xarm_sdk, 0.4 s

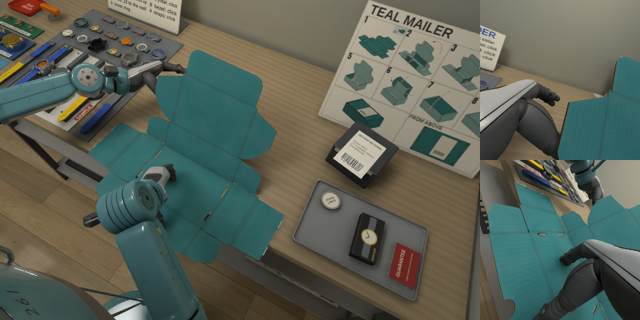R 379 3 18, 2 -11 -99, 89 45 -3, 96, tips 15 -12 123, 21 104 125, 6 105 126. L 636 114 85, 17 -89 -42, -98 -19 -1, 96, tips 14 13 122, 21 -106 124, 4 -106 125. Base. Camera 208 -257 652, 47 21 -86, 47 -88 4
right.set_servo_cartesian([378.6, 2.8, 18.3, -178.4, 6.3, 116.8])
right.set_gripper_position(850)
right.move_thumb(15.0, -12.4, 122.9)
right.move_index(21.1, 104.0, 124.8)
right.move_middle(5.7, 105.2, 125.6)
left.set_servo_cartesian([635.9, 114.2, 84.8, -178.9, -64.8, -80.3])
left.set_gripper_position(850)
left.move_thumb(13.6, 13.3, 122.2)
left.move_index(21.2, -105.6, 124.2)
left.move_middle(4.1, -106.2, 125.3)
base.move(0.0, 0.0, 0.0)

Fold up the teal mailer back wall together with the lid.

right.set_servo_cartesian([385.9, -2.1, 28.5, -176.0, 6.0, 124.3])
right.move_thumb(15.0, -11.7, 123.0)
right.move_index(21.2, 105.6, 124.3)
right.move_middle(6.8, 99.7, 126.3)
left.set_servo_cartesian([638.9, 156.2, 67.5, -172.8, -59.2, -79.7])
left.move_thumb(14.6, 12.5, 123.2)
